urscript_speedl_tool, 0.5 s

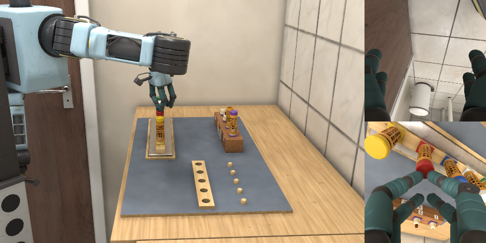R -62 409 1307, 15 98 10, -54 -1 84, 4, tips 19 -10 131, 19 10 131, -19 10 131, -19 -10 131. L -712 877 1455, -29 95 11, 7 14 -99, 112, tips 19 66 131, 19 -66 131, -19 -66 131, -19 66 131. Base. Camera 1463, 0 34 94, 100 0 0

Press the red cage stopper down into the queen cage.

speedl(in_tool([0.005, 0.000, 0.020, 0.00, 0.00, 0.00]), a=5) # right
rq_move(245) # right
set_thumb([0.000, 0.000, 0.000]) # right
set_index([0.000, 0.000, 0.000]) # right
set_middle([0.000, 0.000, 0.000]) # right
set_ring([0.000, 0.000, 0.000]) # right
speedl(in_tool([-0.001, 0.000, 0.000, 0.00, 0.00, 0.00]), a=5) # left
rq_move(0) # left
set_thumb([0.000, 0.000, 0.000]) # left
set_index([0.000, 0.000, 0.000]) # left
set_middle([0.000, 0.000, 0.000]) # left
set_ring([0.000, 0.000, 0.000]) # left
set_base([0.000, 0.000, 0.000])
